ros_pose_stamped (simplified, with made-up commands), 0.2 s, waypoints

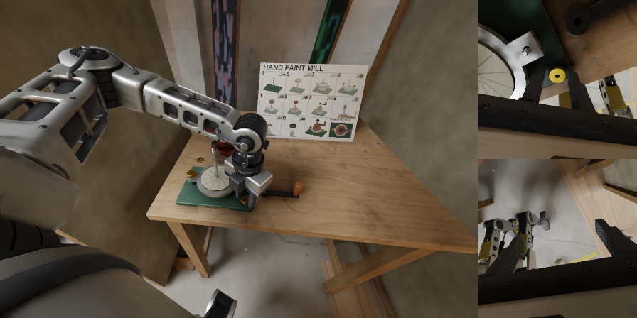R 269 -380 155, 0 0 -100, 0 -100 0, 110. L 353 125 38, -1 0 -100, -34 -94 0, 36. Base. Head 25 42. Camera 116 35 411, 67 31 -67, 42 -91 0
right_pose: {position: {x: 0.2694, y: -0.3797, z: 0.1552}, orientation: {x: 1.000, y: 0.000, z: 0.000, w: 0.000}}
right_gripper: {position: 0.1100}
left_pose: {position: {x: 0.3525, y: 0.1246, z: 0.0379}, orientation: {x: -0.985, y: 0.174, z: 0.003, w: 0.002}}
left_gripper: {position: 0.0361}
base: {forward: 0.0000, left: 0.0000, turn_left: 0.000}
head: {pan: 0.435, tilt: 0.736}

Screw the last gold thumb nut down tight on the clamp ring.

right_pose: {position: {x: 0.2695, y: -0.3792, z: 0.1551}, orientation: {x: 1.000, y: 0.000, z: 0.000, w: 0.000}}
left_pose: {position: {x: 0.3524, y: 0.1246, z: 0.0327}, orientation: {x: -0.985, y: 0.174, z: 0.000, w: -0.002}}
head: {pan: 0.422, tilt: 0.731}
